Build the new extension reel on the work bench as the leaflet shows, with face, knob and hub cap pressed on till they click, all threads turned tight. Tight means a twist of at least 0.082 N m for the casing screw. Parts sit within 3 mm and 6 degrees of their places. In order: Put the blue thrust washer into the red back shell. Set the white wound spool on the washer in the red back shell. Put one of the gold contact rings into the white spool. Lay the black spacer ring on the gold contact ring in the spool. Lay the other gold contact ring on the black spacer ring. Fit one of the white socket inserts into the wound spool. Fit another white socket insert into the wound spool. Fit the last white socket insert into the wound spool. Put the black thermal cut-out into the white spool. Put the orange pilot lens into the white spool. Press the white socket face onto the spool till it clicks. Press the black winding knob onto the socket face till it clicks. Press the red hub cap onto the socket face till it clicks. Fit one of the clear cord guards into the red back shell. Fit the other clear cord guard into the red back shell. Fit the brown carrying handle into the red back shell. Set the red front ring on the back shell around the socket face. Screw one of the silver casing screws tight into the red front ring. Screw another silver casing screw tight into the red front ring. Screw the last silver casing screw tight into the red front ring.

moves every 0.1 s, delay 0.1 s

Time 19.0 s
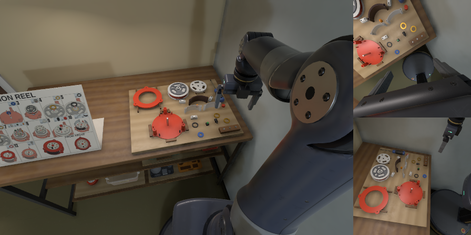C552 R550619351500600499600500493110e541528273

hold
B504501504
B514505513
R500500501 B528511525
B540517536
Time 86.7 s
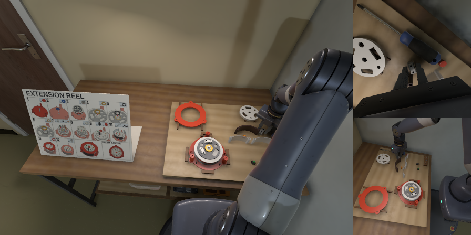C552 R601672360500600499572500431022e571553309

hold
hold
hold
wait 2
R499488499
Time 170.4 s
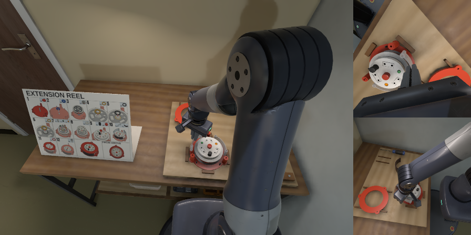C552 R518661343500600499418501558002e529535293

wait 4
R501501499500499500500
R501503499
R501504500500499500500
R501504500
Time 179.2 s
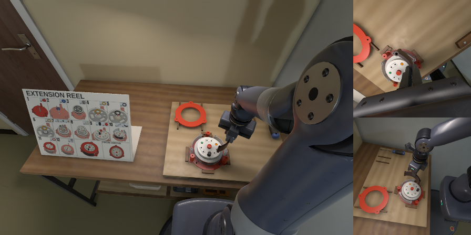C552 R549646331501600501584500446005e541528271

R478500479500539501500
R479500479500539501500
R479500479500539501500
R480503480499536500500
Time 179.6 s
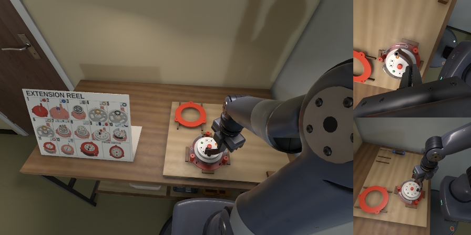C552 R539647322500600500540500408005e538527263

R483507483499530500500
R489517488500521501500
R494525494500513501500
R498526498
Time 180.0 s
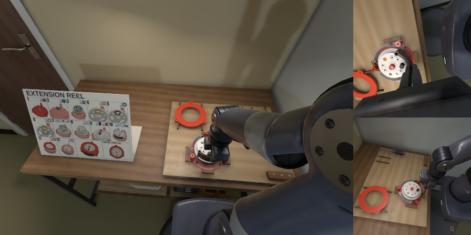C552 R532650315501600500496500400005e538527261

R500522499
R501515500
R501508500
hold
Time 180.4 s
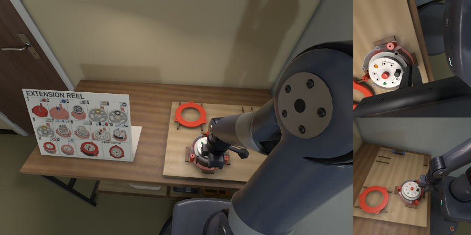C552 R531660314500600499491499400005e536528272

hold
hold
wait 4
R500501500501500500500
R500503499501499500500
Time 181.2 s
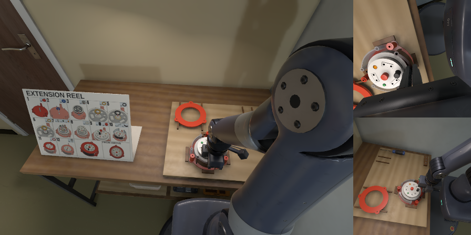C552 R531661314500600499491499400005e536528273

R500504499
R500504500
R501504500
R501504500
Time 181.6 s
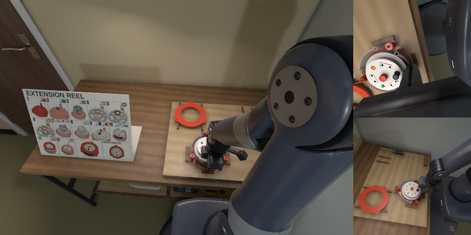C552 R531663314500600500492500400005e536529275

hold
hold
hold
R500503499
R500505499
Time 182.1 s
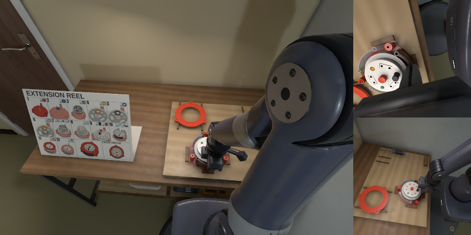C552 R531664314500600500492500400005e536529276

R500505500
R501504500
hold
R501504500500500500510
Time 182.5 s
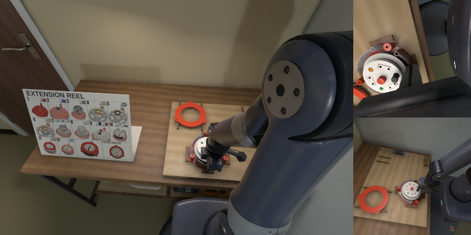C552 R531665314500600500492500400005e535530278

R501504500500500500508
hold
hold
hold
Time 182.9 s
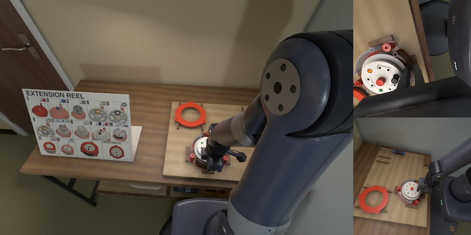C552 R531666314500600500492500400013e535530279

hold
R500499501
R500498501500500500487
hold
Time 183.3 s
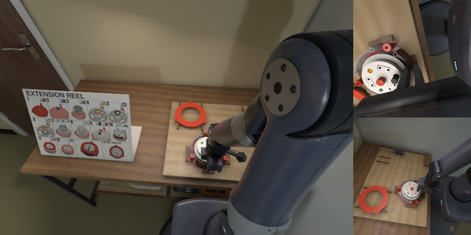C552 R531666314500600500492500400013e535530279

hold
hold
R501500500
hold
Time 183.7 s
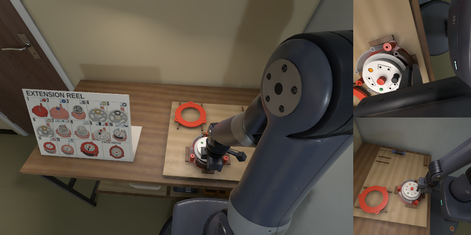C552 R531665314500600500492500400006e535530279

hold
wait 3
R500500502
hold
R501500502
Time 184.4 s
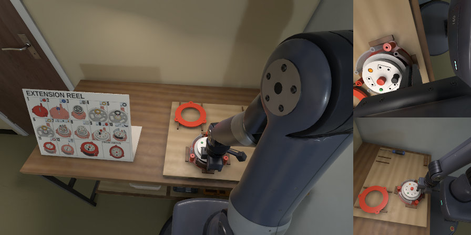C552 R531666314500600500492500400005e535530279

hold
hold
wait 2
R501501500
R501502500
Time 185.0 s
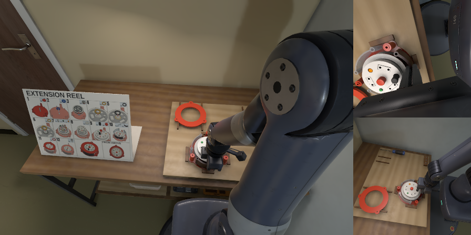C552 R531666314500600499492499400005e535530280

R500502500
hold
R501500500500500500510
R501500500500500500508
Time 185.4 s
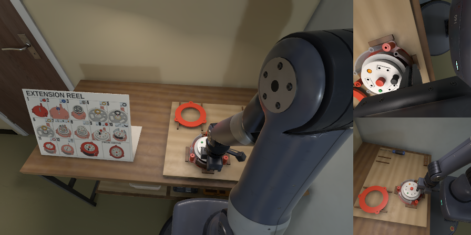C552 R531666314500600500492500400005e535530281

hold
hold
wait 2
R500488501
R500476502
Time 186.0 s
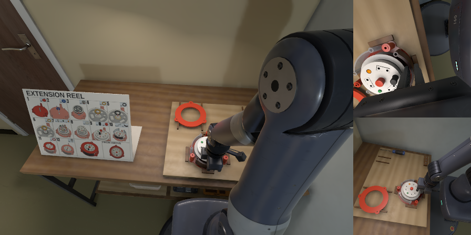C552 R531666314500600499492499400013e535530281

R499468507501497500500
R498467514501492500500
R497478527500486500500
R495491539500482500520
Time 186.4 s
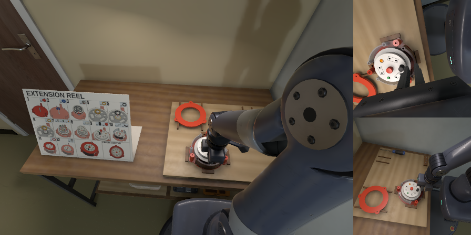C552 R531654318500600501498501400013e537527268

R494499546500479499500
R494501549500477499500
R494501549500476500500
R494501549500476500500
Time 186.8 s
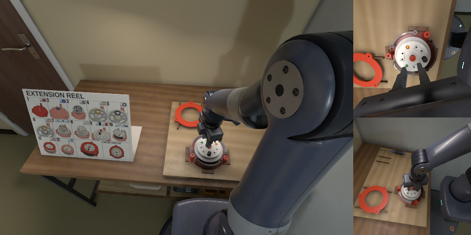C552 R528652337501600500529500404033e535530281

R494501549500477500500
R494501548501477500500
R494501548501476500500
R493501549500476500500
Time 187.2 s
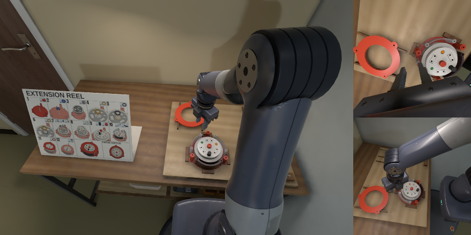C552 R525653358501600500561499421033e533537296

R493501549500476500500
R494500549501477500500
R494500549501476500500
R494501548501476500500
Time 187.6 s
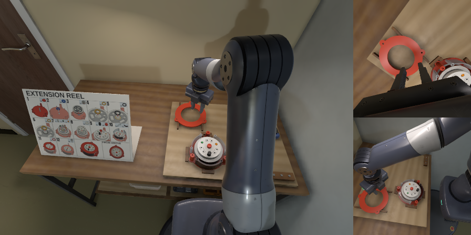C552 R522653380501600500585499447033e531547311

R494501547501477500500
R494501544501479500500
R495507536500483500500
R497515526500487500500
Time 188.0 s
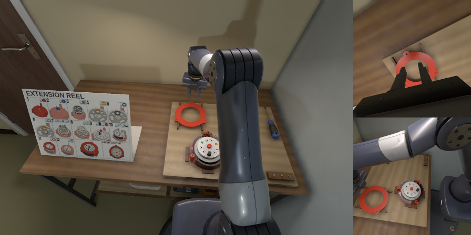C552 R520654401501600500598499479033e529560324

R499519514501493500500
R500518504
R501513500
R501507500
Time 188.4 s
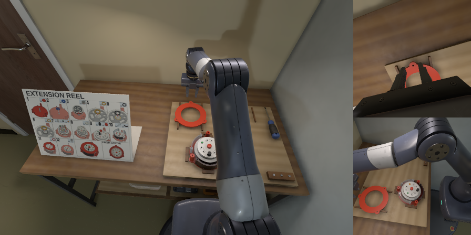C552 R519662408501600500600499492033e528570331

hold
R500500499
hold
hold
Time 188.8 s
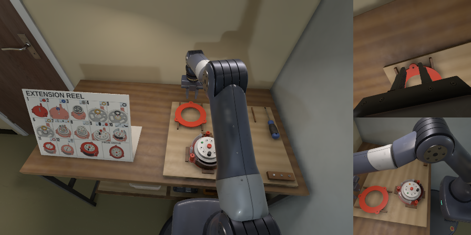C552 R519664408501600500600499491033e528571331

hold
hold
R501499499
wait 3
R500507499500499500500
R500515499
R501517499
R501512499
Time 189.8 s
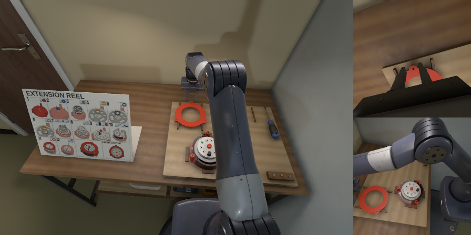C552 R518667408501600500600499492033e528572332

R501508499
R500505499
hold
hold
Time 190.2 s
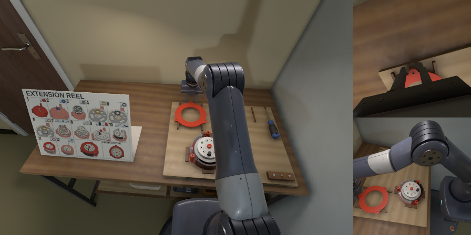C552 R519672408501600500600499492033e528574333

R501499499500500501466
hold
R501499499500500500500
hold
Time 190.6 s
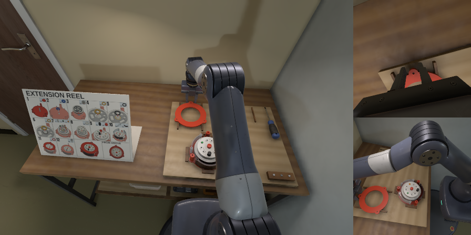C552 R519672408500600500600500492033e528574333

hold
hold
hold
hold
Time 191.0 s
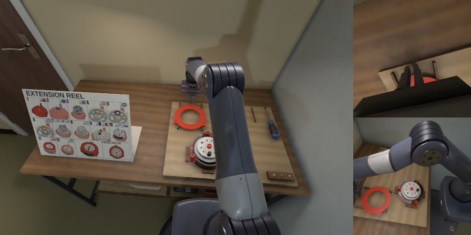C552 R519672408501600500600499492006e528574333

hold
hold
R500499499500500500534
hold
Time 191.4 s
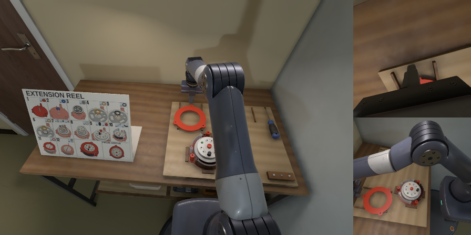C552 R519672408501600500600499492000e528574333

hold
hold
hold
hold
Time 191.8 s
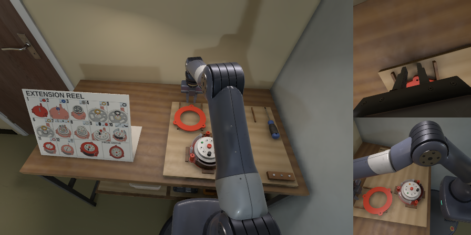C552 R518672408501600500600499492032e528574333

hold
hold
R501493499
R501482499
R501477499
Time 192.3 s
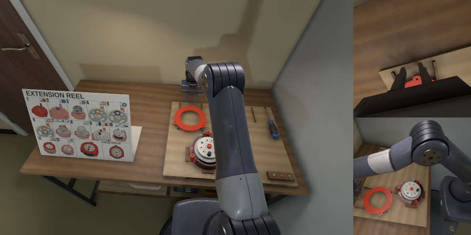C552 R518670408501600500600499492034e528574333

R501481499
R500489499
R500498499
R500502499
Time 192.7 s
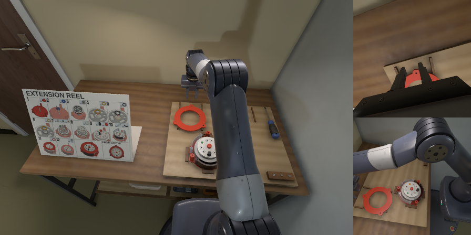C552 R518664408501600500600499492034e528571331

R501502499
hold
hold
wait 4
R501495492500503500508
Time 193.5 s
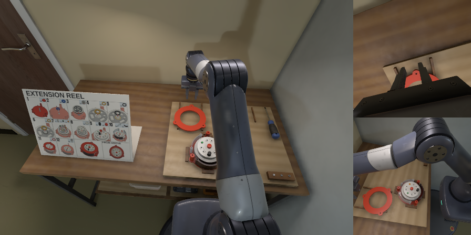C552 R519664408501600500600499492034e528571331

R502493484500505500500
R502495484500505500500
R501500487500504500500
R500503493
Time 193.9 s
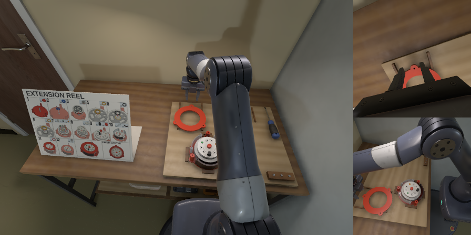C552 R519663404501600500599499487042e528566328

R501504497
hold
hold
R500499499
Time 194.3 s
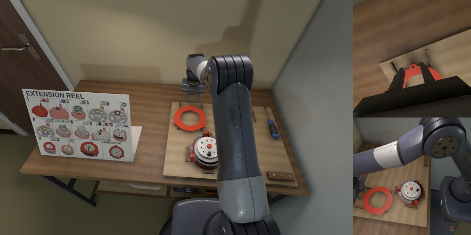C552 R519664402501600500599499485042e528565328

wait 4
R500507499
R500515499
R500516499
R501511499
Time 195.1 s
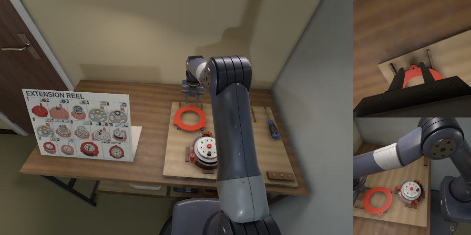C552 R519668402501600500599499485042e528567329

R501507499
R501504499
hold
R500500499
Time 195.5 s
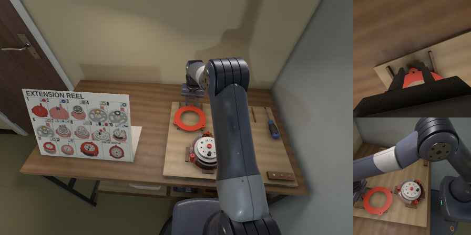C552 R519672402501600500599499485042e528569330

R500500499500500501460
R501499499500500501460
R501499499500500500460
hold
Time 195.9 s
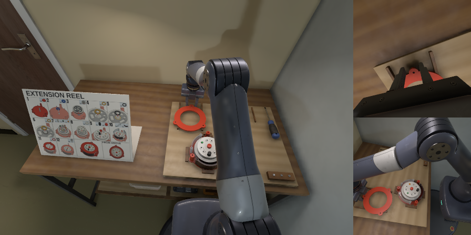C552 R519672402500600500599500485032e528569330

hold
hold
hold
hold
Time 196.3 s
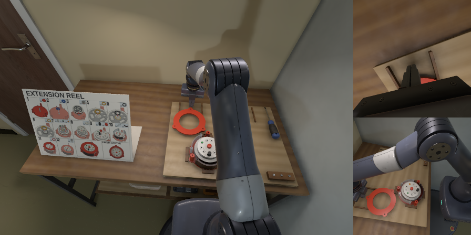C552 R519672402500600499599499485000e528569330

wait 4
R501498499
hold
hold
hold
R501491497501500500540
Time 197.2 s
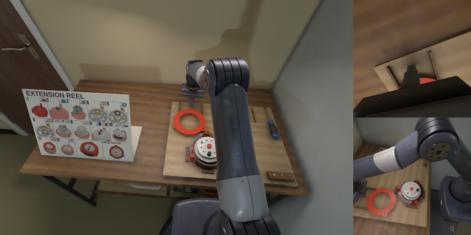C552 R519672402500600499599500485000e528569330

R503483493501500500540
R507483482500499500540
R513488470499499500533
R517489459500499500500
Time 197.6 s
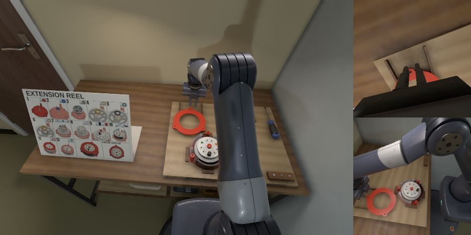C552 R521666396501600500599499486023e529563326

R519490454
R518491457500499500500
R515493463499498500500
R510498474
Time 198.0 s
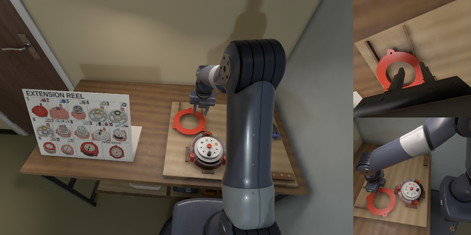C552 R528662378500600500599500488042e533550315

R506503485
R503505494
R502505498
hold
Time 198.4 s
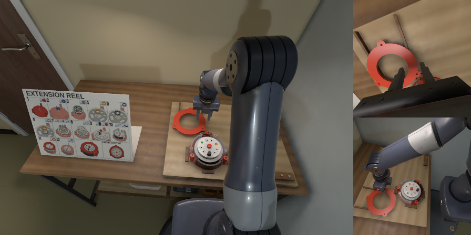C552 R530664373500600500599500489042e534547311

hold
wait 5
R500507499
R500514498
R500514499
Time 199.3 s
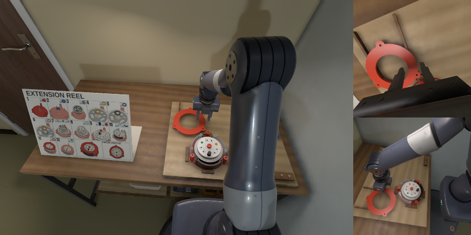C552 R531665373500600499599500488042e534548312

R500510499
R500507499
R501504499
hold
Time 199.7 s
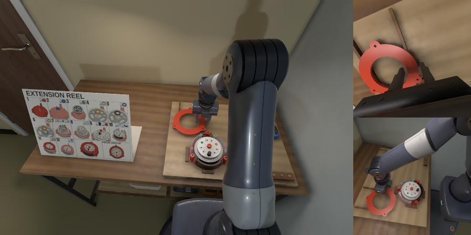C552 R530671372500600499599500488042e534550315

hold
R500499499500500500460
R500499499500500500460
R500500499501500500461
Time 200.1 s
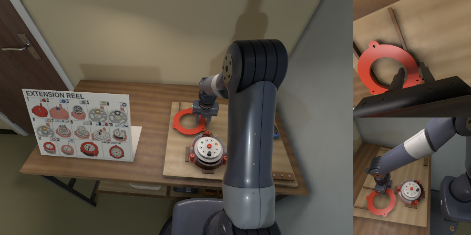C552 R530671372500600499599499488039e534550315

hold
hold
hold
R501487499
R501474499
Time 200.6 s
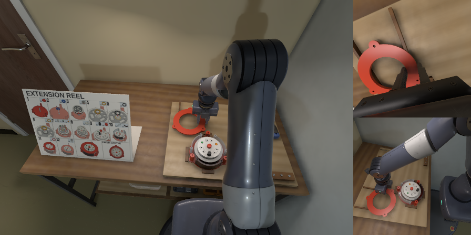C552 R530671372501600500599499489029e534550315

R502463495
R505460490
R511469476499500500500
R517481463498499500500
